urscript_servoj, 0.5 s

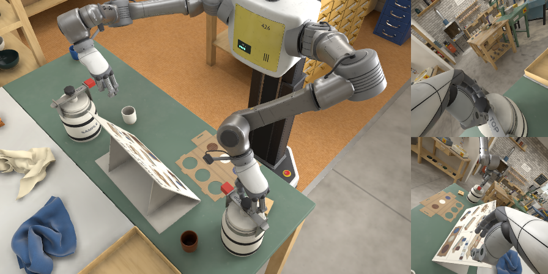R joints 62 58 -28 96 104 -89 -29, 650 -244 1184, 0 1 -100, 18 98 1, 35, tips 14 26 134, 25 77 136, 7 76 136, -11 43 71. L joints 111 64 -120 110 82 -84 140, 655 363 1103, 0 0 -100, -23 -97 1, 32, tips 14 -23 134, 26 -71 136, 7 -72 135, -11 -47 60. Torso joints 775. Base. Camera 1134 614 2046, -48 -42 -77, -65 76 0
servoj([1.0879, 1.0123, -0.4835, 1.6841, 1.8223, -1.5585, -0.5038]) # right
rq_move(170) # right
set_thumb([0.014, 0.026, 0.134]) # right
set_index([0.025, 0.077, 0.136]) # right
set_middle([0.007, 0.076, 0.136]) # right
set_ring([-0.011, 0.043, 0.071]) # right
servoj([1.9287, 1.1162, -2.0879, 1.9203, 1.4302, -1.4688, 2.4380]) # left
rq_move(177) # left
set_thumb([0.014, -0.023, 0.134]) # left
set_index([0.026, -0.071, 0.136]) # left
set_middle([0.007, -0.072, 0.135]) # left
set_ring([-0.011, -0.047, 0.060]) # left
set_torso([0.775])
set_base([0.000, 0.000, 0.0000])

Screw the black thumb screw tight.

servoj([1.0883, 1.0107, -0.4853, 1.6821, 1.8202, -1.5583, -0.5051]) # right
set_index([0.026, 0.077, 0.136]) # right
set_ring([-0.011, 0.044, 0.071]) # right
servoj([1.8992, 1.4110, -2.1474, 2.0815, 0.9922, -0.8528, 1.5594]) # left
rq_move(214) # left
set_thumb([0.016, -0.043, 0.130]) # left
set_index([0.024, -0.061, 0.133]) # left
set_middle([0.007, -0.066, 0.133]) # left
set_ring([-0.011, -0.046, 0.061]) # left
set_base([0.000, 0.000, -0.0005])
